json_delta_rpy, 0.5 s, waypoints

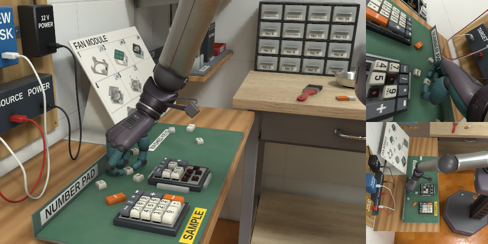R 579 159 7, 15 -4 -99, 29 96 0, 11, tips 17 29 106, 18 65 108, 6 44 74, -10 41 66, -21 39 59. Base. Camera 106 791 398, 44 -83 -33, -88 -47 1

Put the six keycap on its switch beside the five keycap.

{"arm": {"position": {"x": 0.2, "y": 0.1, "z": 0.7}, "grip": 0.05, "thumb": {"thumb_x": 0.6, "thumb_y": 2.0, "thumb_z": 0.0}, "index": {"index_x": 0.2, "index_y": -6.1, "index_z": -0.6}, "middle": {"middle_x": 0.0, "middle_y": 0.1, "middle_z": -0.7}, "ring": {"ring_x": 0.0, "ring_y": 0.0, "ring_z": -1.0}, "little": {"little_x": 0.6, "little_y": 0.0, "little_z": -0.5}}, "base": {"forward": 0.3, "left": -0.8, "turn_left": 0.0}}
